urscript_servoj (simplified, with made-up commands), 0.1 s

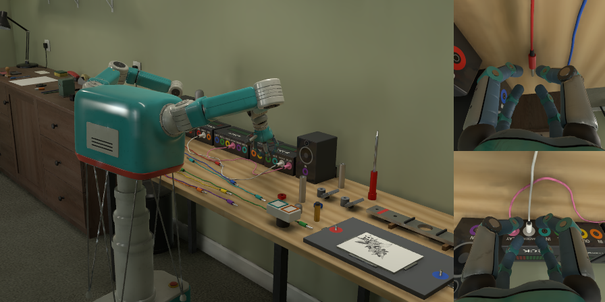R joints 106 89 -112 127 77 -57 24, 436 -359 858, 33 -4 -94, 74 63 23, 28, tips 0 -20 123, 20 0 123, 0 21 123, -21 0 124. L joints 92 56 -95 84 86 -80 74, 556 335 816, 8 29 -95, -89 -41 -20, 28, tips 0 21 123, 21 0 123, 0 -21 123, -21 0 123. Torso joints 337. Base. Camera -1397 -1715 1611, 72 62 -31, 65 -76 0
right: servoj([1.8561, 1.5590, -1.9555, 2.2247, 1.3492, -0.9967, 0.4171])
right: rq_move(199)
right: set_thumb([0.000, -0.020, 0.123])
right: set_index([0.020, 0.000, 0.123])
right: set_middle([0.000, 0.021, 0.123])
right: set_ring([-0.021, 0.000, 0.124])
left: servoj([1.5982, 0.9852, -1.6585, 1.4745, 1.4935, -1.3934, 1.2874])
left: rq_move(197)
left: set_thumb([0.000, 0.021, 0.123])
left: set_index([0.021, 0.000, 0.123])
left: set_middle([0.000, -0.021, 0.123])
left: set_ring([-0.021, 0.000, 0.123])
set_torso([0.337])
set_base([0.000, 0.000, 0.0000])

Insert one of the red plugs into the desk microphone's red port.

right: servoj([1.8569, 1.5614, -1.9550, 2.2271, 1.3510, -0.9992, 0.4167])
right: rq_move(198)
right: set_index([0.021, 0.000, 0.123])
left: servoj([1.5850, 0.9833, -1.6612, 1.4649, 1.4884, -1.3880, 1.3088])
left: rq_move(198)
left: set_ring([-0.022, 0.000, 0.123])
set_base([0.000, 0.000, 0.0001])
